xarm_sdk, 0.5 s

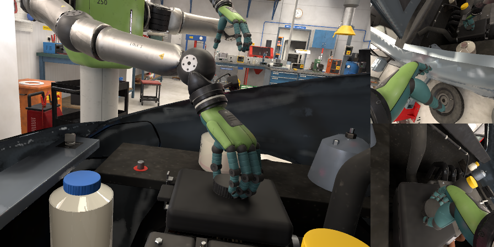R 799 -100 900, 0 -2 -100, 100 9 0, 51, tips 16 15 124, 21 79 126, 3 82 125, -13 75 121, -28 77 109. L 424 267 1148, 0 0 -100, -100 0 0, 96, tips 15 12 123, 21 -106 124, 4 -106 125, -13 -107 122, -28 -104 102. Camera 1092 -486 1128, -72 64 -26, 64 76 9
right.set_servo_cartesian([798.7, -99.7, 900.2, -179.9, 0.9, 95.2])
right.set_gripper_position(451)
right.move_thumb(16.3, 14.5, 124.3)
right.move_index(21.2, 79.3, 125.5)
right.move_middle(3.2, 81.5, 125.2)
right.move_ring(-12.6, 75.3, 121.4)
right.move_little(-27.7, 76.9, 109.5)
left.set_servo_cartesian([423.5, 267.1, 1148.0, 180.0, 0.0, -90.0])
left.set_gripper_position(850)
left.move_thumb(15.0, 12.0, 123.1)
left.move_index(21.1, -105.7, 124.2)
left.move_middle(3.9, -106.2, 125.3)
left.move_ring(-12.6, -106.9, 121.5)
left.move_little(-28.2, -104.4, 102.2)

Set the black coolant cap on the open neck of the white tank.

right.set_servo_cartesian([797.2, -98.3, 913.5, -179.9, 0.9, 95.7])
right.set_gripper_position(317)
right.move_thumb(18.6, 53.8, 113.0)
right.move_index(20.2, 56.0, 120.2)
right.move_middle(3.9, 66.5, 122.1)
right.move_ring(-12.3, 71.1, 120.7)
right.move_little(-27.6, 76.3, 109.5)
